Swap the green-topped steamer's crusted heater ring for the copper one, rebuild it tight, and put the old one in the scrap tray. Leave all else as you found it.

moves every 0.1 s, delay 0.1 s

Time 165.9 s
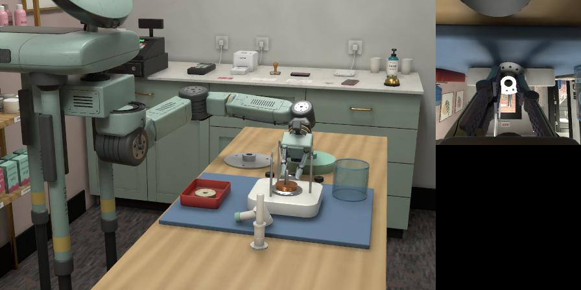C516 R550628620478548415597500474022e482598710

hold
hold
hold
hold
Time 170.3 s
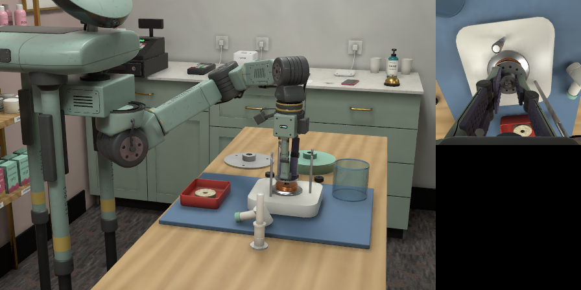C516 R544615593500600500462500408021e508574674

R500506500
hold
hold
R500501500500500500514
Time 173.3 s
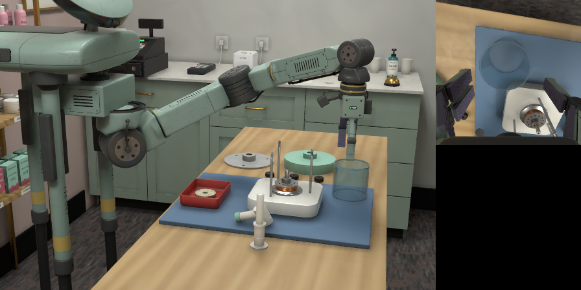C516 R585607606499600500487500401103e516573657

hold
hold
hold
R500507501
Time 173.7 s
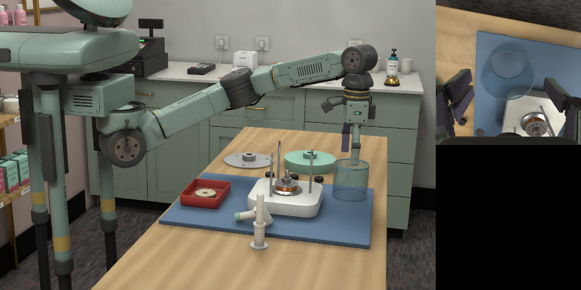C516 R587609606500600500489500401103e517575657

R500515500
R500519500
R500519500e500505506
R500515500
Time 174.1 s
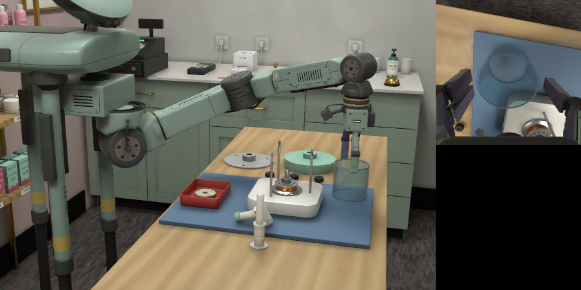C516 R587615607500600500489500401103e517578659

R500509500
R500505500
hold
R500500500
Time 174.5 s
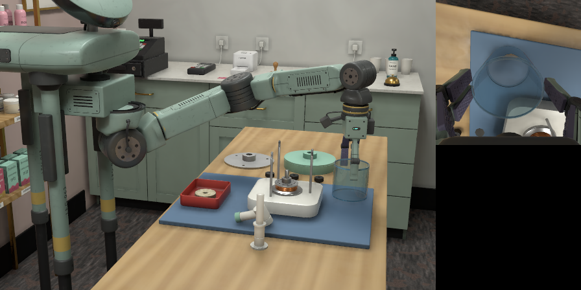C516 R587619607500600500489500401103e517579660

R500499500500500500475
hold
R500500500
hold
hold
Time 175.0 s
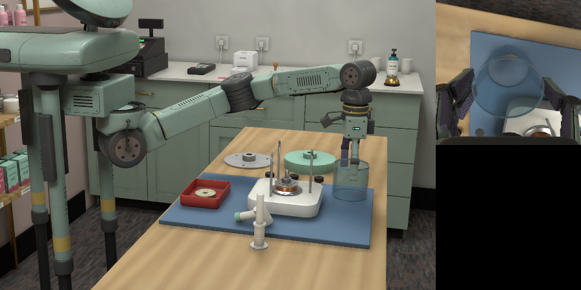C516 R587619607500600500489500401092e517579660

hold
hold
hold
hold
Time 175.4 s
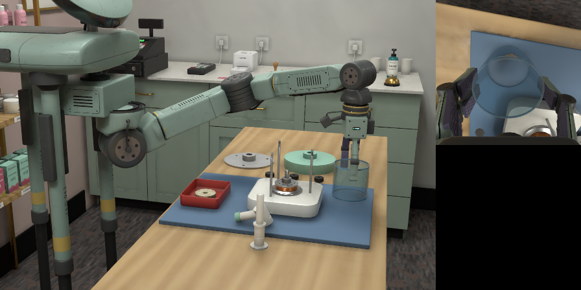C516 R587619607500600500489500401088e517579660

hold
R500487500
R499471500
R495455498500501500500
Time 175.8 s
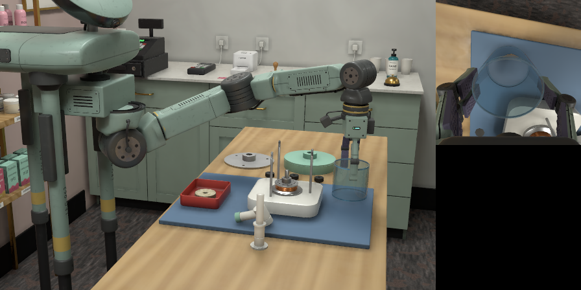C516 R587617607500600500489500401087e517578660

R491447497
R486444495500503500500
R481447494501504500500
R473453491500505500500
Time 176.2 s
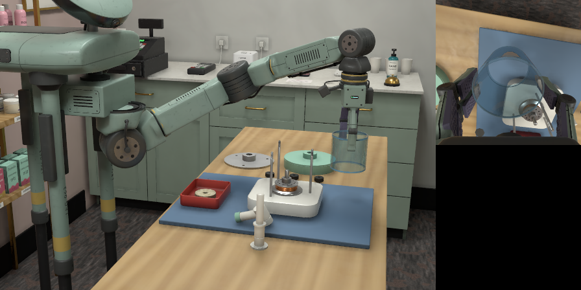C516 R583596606500600500486500401087e514569653

R466459489500506500500
R458468487500508500500e484479510
R452480485500509500500e485484517
R448491484500509501500e488492520
